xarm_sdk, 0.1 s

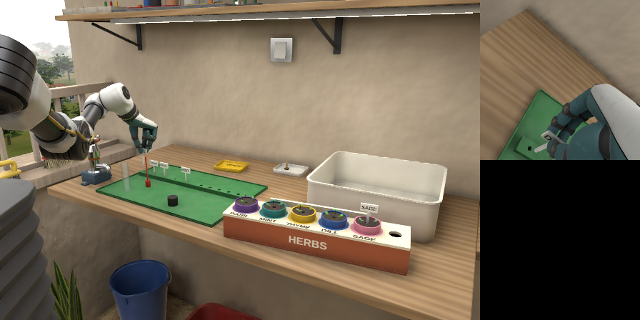R 691 -205 103, 0 0 -100, 86 -51 0, 0, tips 15 38 124, 24 54 126, 6 52 126, -10 40 58, -21 40 53. Base. Camera -571 -565 479, 95 2 -31, 2 -100 -1
arm.set_servo_cartesian([691.2, -205.2, 103.4, -179.9, 0.2, 59.3])
arm.set_gripper_position(0)
arm.move_thumb(15.2, 37.8, 123.9)
arm.move_index(23.7, 53.6, 125.6)
arm.move_middle(5.9, 51.9, 125.6)
arm.move_ring(-9.6, 40.2, 58.4)
arm.move_little(-21.3, 40.5, 52.8)
base.move(0.0, 0.0, 0.0)

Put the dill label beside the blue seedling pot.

arm.set_servo_cartesian([677.0, -224.0, 141.2, -179.8, 0.2, 61.9])
arm.move_thumb(16.1, 46.4, 121.1)
arm.move_index(22.7, 49.5, 124.2)
arm.move_middle(5.6, 47.4, 123.5)
arm.move_ring(-10.1, 41.0, 57.1)
arm.move_little(-21.0, 40.8, 52.3)
base.move(0.0, 0.1, 0.0)
